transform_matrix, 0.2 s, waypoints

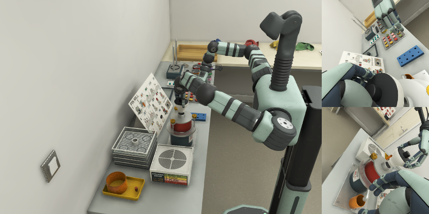R 384 -426 265, 0 1 -100, 37 93 1, 35, tips 13 15 104, 20 63 106, 5 63 105, -8 34 56. L 485 -234 295, -5 -2 -100, -33 94 -1, 74, tips 12 4 105, 17 -83 106, 3 -81 105, -10 -79 102. Base. Camera 303 1048 1118, 19 -81 -55, -98 -20 -5
right matrix: -0.929 0.370 0.001 0.384 0.370 0.929 0.009 -0.426 0.002 0.008 -1.000 0.265; gripper: 0.035; thumb: 0.013 0.015 0.104; index: 0.020 0.063 0.106; middle: 0.005 0.063 0.105; ring: -0.008 0.034 0.056
left matrix: -0.943 -0.329 -0.050 0.485 -0.328 0.944 -0.023 -0.234 0.055 -0.005 -0.998 0.295; gripper: 0.074; thumb: 0.012 0.004 0.105; index: 0.017 -0.083 0.106; middle: 0.003 -0.081 0.105; ring: -0.010 -0.079 0.102
base: 0.000 0.000 0.000

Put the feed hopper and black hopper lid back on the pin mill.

right matrix: -0.929 0.370 0.000 0.384 0.370 0.929 0.008 -0.426 0.003 0.008 -1.000 0.265; thumb: 0.013 0.015 0.105; middle: 0.005 0.063 0.106
left matrix: -0.943 -0.329 -0.050 0.486 -0.328 0.944 -0.023 -0.234 0.055 -0.005 -0.998 0.291; gripper: 0.059; thumb: 0.013 -0.013 0.107; index: 0.016 -0.077 0.107; middle: 0.004 -0.075 0.105
